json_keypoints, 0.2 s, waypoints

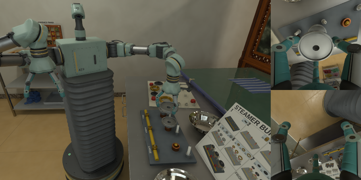R 367 -265 317, 0 0 -100, 0 100 0, 142, tips 0 -82 147, 71 41 147, -71 41 147. L 587 263 174, 0 0 -100, 95 -31 0, 95, tips 0 57 147, 49 -28 147, -47 -27 147. Base. Camera 1089 -309 641, -73 51 -45, 56 83 2
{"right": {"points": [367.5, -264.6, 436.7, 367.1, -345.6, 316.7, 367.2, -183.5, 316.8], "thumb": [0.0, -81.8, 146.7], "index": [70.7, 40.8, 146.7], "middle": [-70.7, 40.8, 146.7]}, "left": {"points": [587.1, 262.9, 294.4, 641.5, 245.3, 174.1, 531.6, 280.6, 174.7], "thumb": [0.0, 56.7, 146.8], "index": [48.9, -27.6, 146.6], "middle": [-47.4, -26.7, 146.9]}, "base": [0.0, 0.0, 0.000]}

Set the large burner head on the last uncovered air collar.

{"right": {"points": [367.4, -265.2, 436.6, 367.0, -346.0, 316.5, 367.0, -183.9, 316.8]}, "left": {"points": [633.8, 193.5, 297.0, 682.3, 177.8, 177.2, 586.1, 208.8, 176.8], "thumb": [0.0, 45.9, 146.4], "index": [34.6, -19.1, 145.6], "middle": [-32.9, -18.7, 145.7]}, "base": [-0.1, 0.1, 0.000]}
